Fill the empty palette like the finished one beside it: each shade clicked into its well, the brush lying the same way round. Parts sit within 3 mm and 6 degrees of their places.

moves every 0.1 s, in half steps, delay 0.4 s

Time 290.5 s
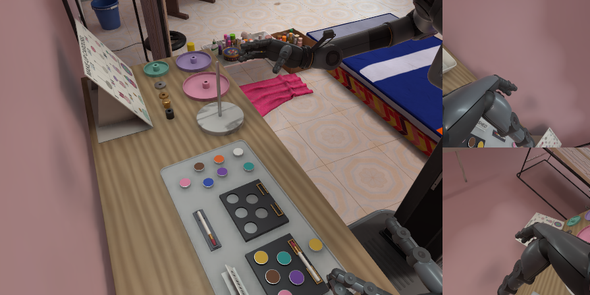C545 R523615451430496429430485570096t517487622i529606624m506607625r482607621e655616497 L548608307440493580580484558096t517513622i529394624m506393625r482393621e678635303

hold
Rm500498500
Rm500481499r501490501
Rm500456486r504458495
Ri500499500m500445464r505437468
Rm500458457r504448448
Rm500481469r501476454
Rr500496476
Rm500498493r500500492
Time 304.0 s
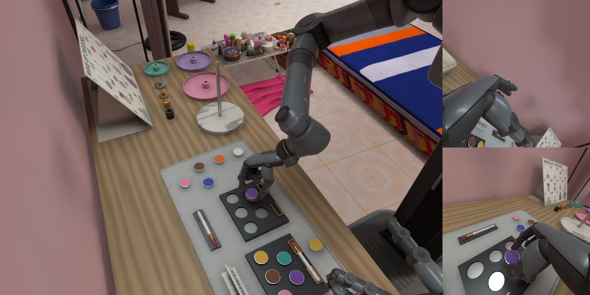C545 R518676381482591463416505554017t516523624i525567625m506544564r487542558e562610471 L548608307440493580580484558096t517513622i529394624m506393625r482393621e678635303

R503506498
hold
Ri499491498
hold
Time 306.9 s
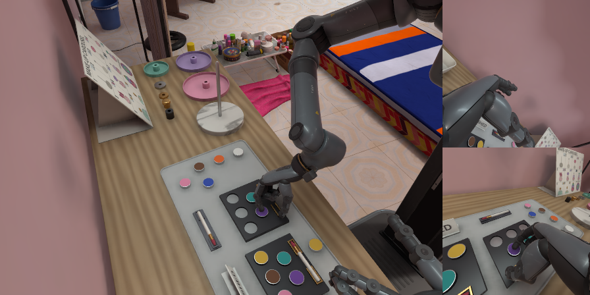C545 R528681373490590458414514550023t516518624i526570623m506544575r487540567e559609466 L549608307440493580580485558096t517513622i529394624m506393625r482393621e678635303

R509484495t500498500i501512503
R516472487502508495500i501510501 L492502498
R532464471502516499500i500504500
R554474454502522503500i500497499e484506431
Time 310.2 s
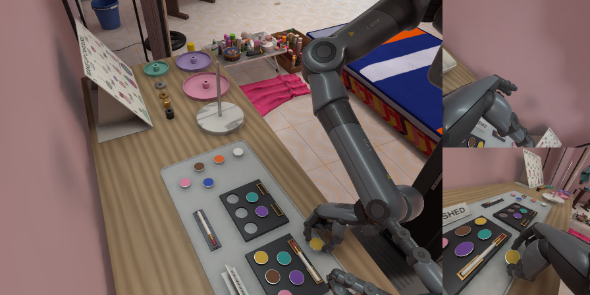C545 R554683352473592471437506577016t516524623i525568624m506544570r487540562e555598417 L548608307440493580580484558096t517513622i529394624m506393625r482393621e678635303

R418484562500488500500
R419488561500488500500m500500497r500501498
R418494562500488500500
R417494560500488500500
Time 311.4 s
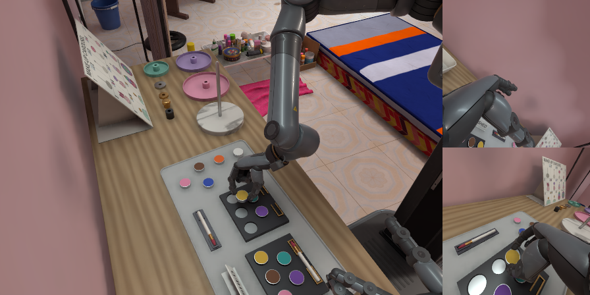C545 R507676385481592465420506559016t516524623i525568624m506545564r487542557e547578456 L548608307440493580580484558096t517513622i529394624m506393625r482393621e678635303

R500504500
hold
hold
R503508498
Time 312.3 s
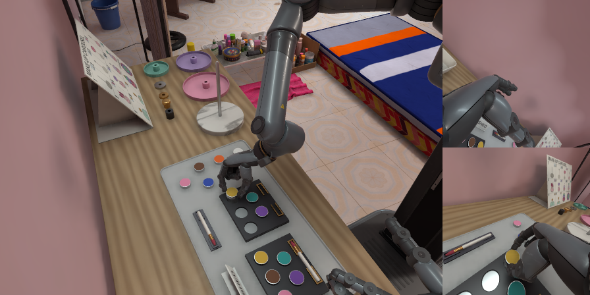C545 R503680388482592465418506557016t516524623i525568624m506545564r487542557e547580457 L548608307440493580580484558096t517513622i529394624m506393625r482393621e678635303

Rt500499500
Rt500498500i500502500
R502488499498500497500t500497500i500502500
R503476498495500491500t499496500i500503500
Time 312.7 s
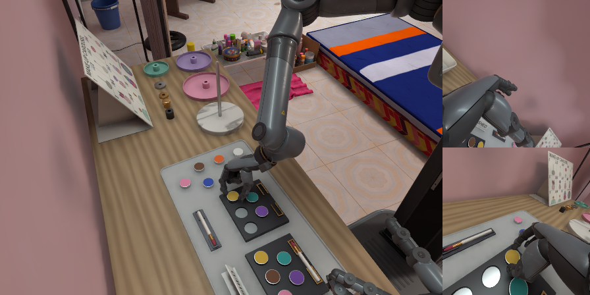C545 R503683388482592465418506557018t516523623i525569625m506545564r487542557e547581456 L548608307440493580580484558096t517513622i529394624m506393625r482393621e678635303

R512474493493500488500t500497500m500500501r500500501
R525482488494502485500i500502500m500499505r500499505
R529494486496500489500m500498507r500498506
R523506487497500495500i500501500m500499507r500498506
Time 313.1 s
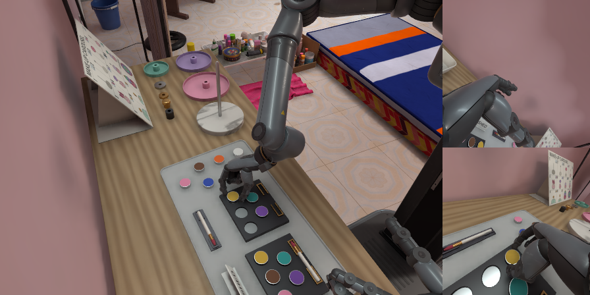C545 R504681387484592464418508557021t516521623i526571625m506545564r487542557e547579457 L548608307440493580580484558096t517513622i529394624m506393625r482393621e678635303

R512520493i500501500m500500506r500499505
R503530498m500501504r500500504
R501534502i500501500
R504544500
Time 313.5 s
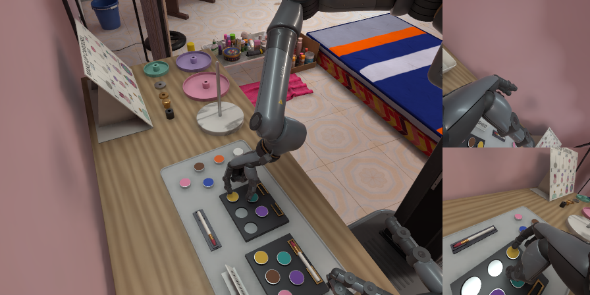C545 R509679385492591461420517557023t516518623i526573625m506543569r487541562e548578459 L548608307440493580580484558096t517513622i529394624m506393625r482393621e678635303

R504544500i500505502m500500501
Ri501507502
Ri501508503
R510540497i501510503 L492504498
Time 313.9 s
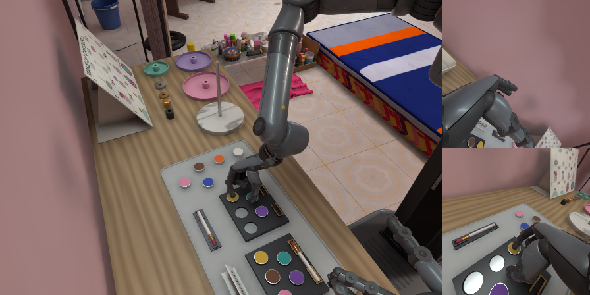C545 R509681385489591460420515558022t516518623i526570623m506544574r487540566e548581457 L549608307440493580580485558096t517513622i529394624m506393625r482393621e678635303

R510534497i501511504
R510510497i501512504
R504484500t500497500i501515503
R483474519502502495500i501513501
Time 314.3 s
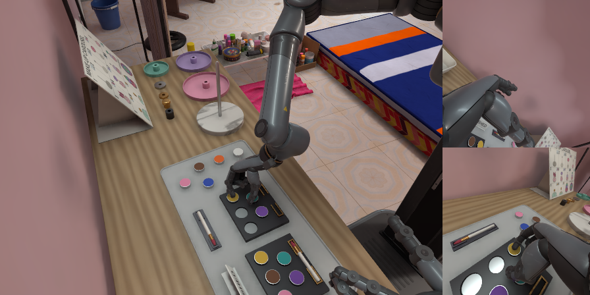C545 R509682385487591460420514558022t516518623i526569623m506544575r487540566e548581457 L549608307440493580580485558096t517513622i529394623m506393625r482393621e678635304

R466468537501504502500t501498500i501505500
R455474555500506504500i500495499
R446484567500506504500i499493499 L502498503
R439492571503506505500
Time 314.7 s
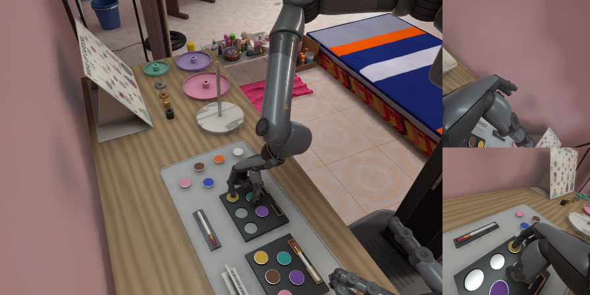C545 R509679385490591461420516557029t516517623i527581626m506544575r487540566e548578459 L548608306440493580580484559096t517513622i529394623m506393625r482393621e679635303

R438498569503506505500i500497499
R439500568501506506500
R440500565501506506500 L502500499
R448502559503506505500e503496510
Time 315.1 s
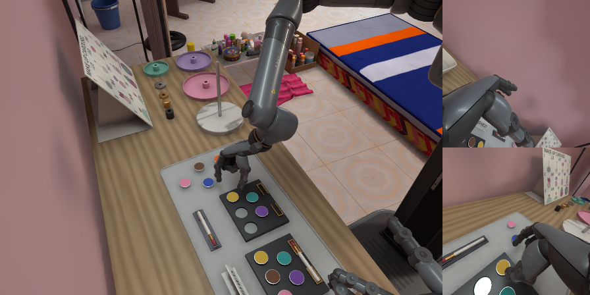C545 R499675397486591462422513561029t517516623i526579625m506544575r487540566e550575466 L548608307440493580580484558096t517513622i529394623m506393625r482393621e678635303

R457504549503504505500e501498502
R468508534501504506500
R480510522
R491508512501502502500
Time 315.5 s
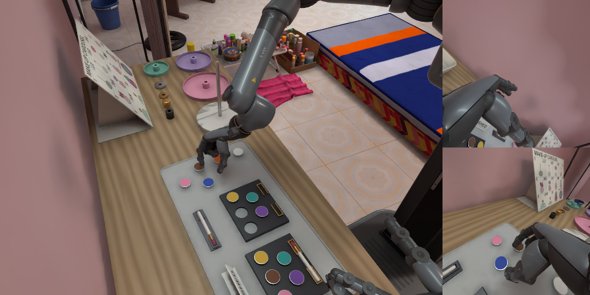C545 R485675411480591464424509565028t517516623i526577625m506544575r487540566e551574470 L548608307440493580580484558096t517513622i529394624m506393625r482393621e678635303

R497506504
hold
hold
hold
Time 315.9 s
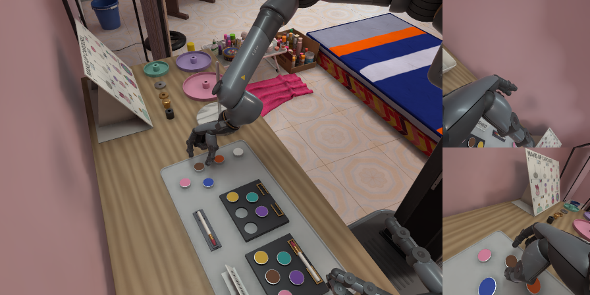C545 R479676418477591465426507567028t517516623i526577625m506544575r487540566e551575470 L548608307440493580580484558096t517513622i529394624m506393625r482393621e678635303

R500516500
R501532497
R503538496500502500500
R501532497t500502500i500498500
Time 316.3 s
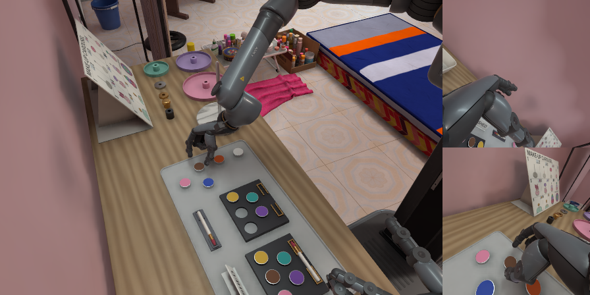C545 R479677418476591465426506567028t517516623i526577625m506544575r487540566e551575470 L548608307440493580580484558096t517513622i529394624m506393625r482393621e678635303

R500524500t500508500i499493500
R501512502t500511500i499489500
R502504499t500503500i500498500
Ri500500501
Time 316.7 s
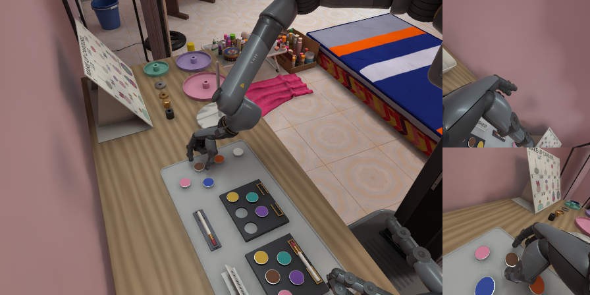C545 R479683417476591466426506567028t517516623i526577625m506544575r487540566e550580467 L548608307440493580580484558096t517513622i529394624m506393625r482393621e678635303

Rt500501499i500497499
Rt500506499i499492499m500500498r500500498
R502488499t500511498i499489497m500500497r500500497
R505476493
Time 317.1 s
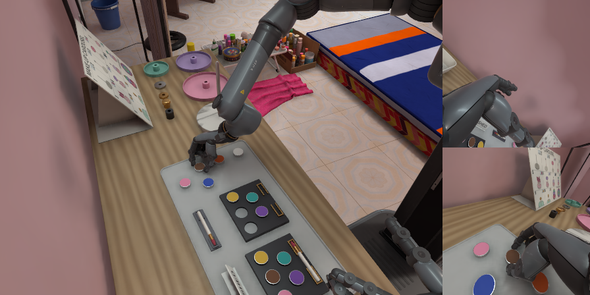C545 R479686417476591466426506567018t517523624i526571625m506544575r487540566e550581467 L548608307440493580580484558096t517513622i529394624m506393625r482393621e678635303

R519468473498496501500t502510499m500500497r500500497
R533468452500492500500t503510498i499491498m500500497r500500497
R545472434500490500500m500500497
R552478421500490500500m500500497r500500497
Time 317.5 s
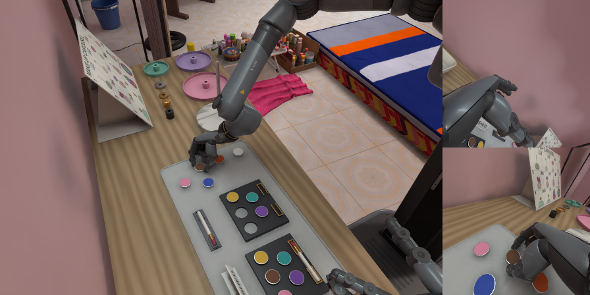C545 R479684417476591466426506567016t516524623i525568625m506544573r487540564e550580467 L548608307440493580580484558096t517513622i529394623m506393625r482393621e678635303

R556486416500490500500
R558490415500488500500m500500497r500501497e489500467
R556494416500488500500e489504463
R557498418500488500500m500500497r500501498e489508460
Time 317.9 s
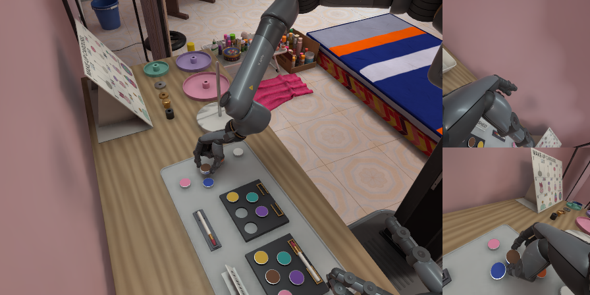C545 R487678406478591464423506563016t516524623i525568625m506544569r487540561e550577466 L548608307440493580580484558096t517513622i529394623m506393625r482393621e678635303

R550502429500488500500e491510459
R542506440499488498500e493508463
R529510458499492498500m500501499r500501499e496512472
R519512473500494500500
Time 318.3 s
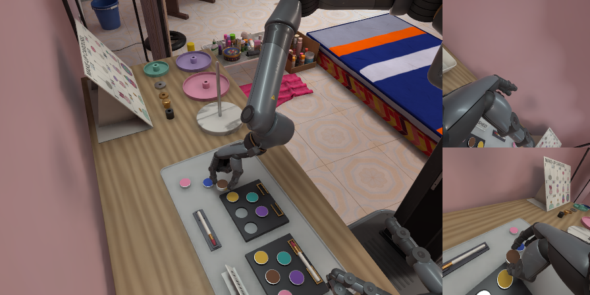C545 R500676388481591463418506556016t516524623i525568625m506544566r487541558e548578458 L548608307440493580580484558096t517513622i529394624m506393625r482393621e678635303

R509510488
R503508496
hold
hold
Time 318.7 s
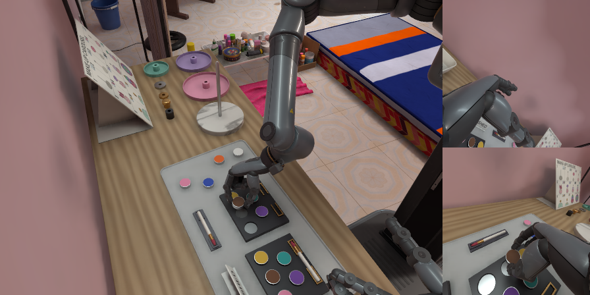C545 R508677377484591461414506550016t516524623i525568625m506545564r487542557e547580452 L548608307440493580580484558096t517513622i529394624m506393625r482393621e678635303

hold
R501508502
R503516501
R503520501
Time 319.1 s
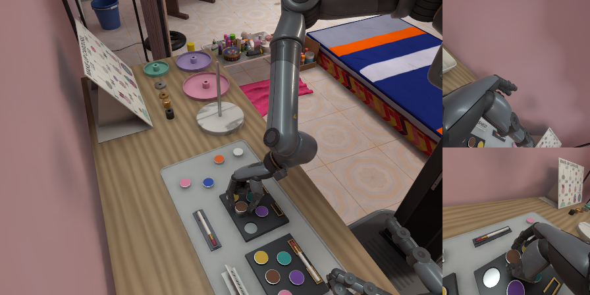C545 R509679376484591461413506549016t516524623i525568625m506545564r486542556e547581451 L548608307440493580580484558096t517513622i529394624m506393625r482393621e678635303

R500516500t502507499i499492498
R500510500t501502500i500497500
R500506500t500499500i500501500
Rt500499500i500501500
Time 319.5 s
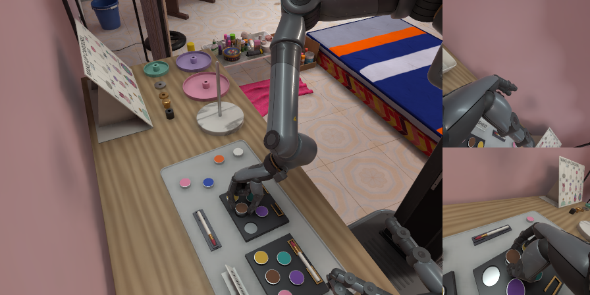C545 R509682376484591461413506549016t516524623i525568625m506545564r486542556e547583451 L548608307440493580580484558096t517513622i529394624m506393625r482393621e678635303

R501500502t500498500i500502500
R503490501497500495500t500497500i500502500
R503478498497500490500t499496500i500504500
R515474494495500487500t500497500m500500502r500499502
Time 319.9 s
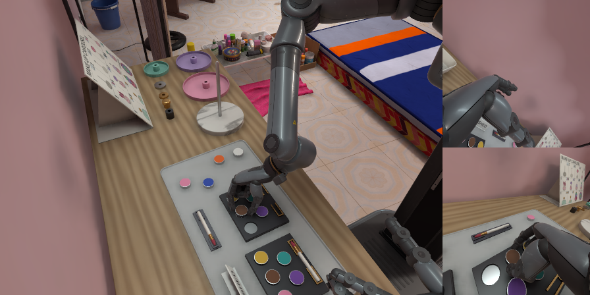C545 R509683376484591461413506549018t517523623i526570625m506545564r486542556e547583450 L548608307440493580580484558096t517513622i529394623m506393625r482393621e678635303

R527480492494500485500m500499505r500499505
R529494491496500489500m500498507r500500506
R521506493t500499500m500499507r500499505
R513520495m500500506r500499505
